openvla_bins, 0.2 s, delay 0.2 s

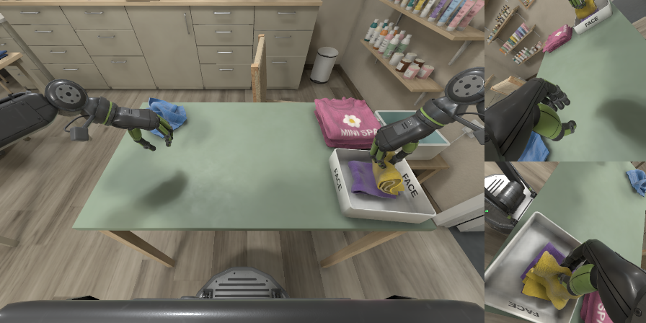R 411 3 516, 34 62 71, -93 12 35, 3, tips 15 42 122, 21 60 126, 4 58 125, -12 52 122, -27 54 110. L -249 -51 557, 13 57 81, -92 37 -11, 31, tips 15 -24 124, 21 -70 125, 4 -70 125, -12 -71 122, -27 -72 109. Base. Head 0 52. Camera 523, 0 -62 -79

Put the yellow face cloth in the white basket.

120 132 134 129 119 135 0 128 128 128 128 128 128 128 128 128 128 128 128 128 128 128 128 128 128 128 128 128 82 128 128 128 128 128 128 128 128 128 128 128 128 128 128 128 128 128 128 128 128
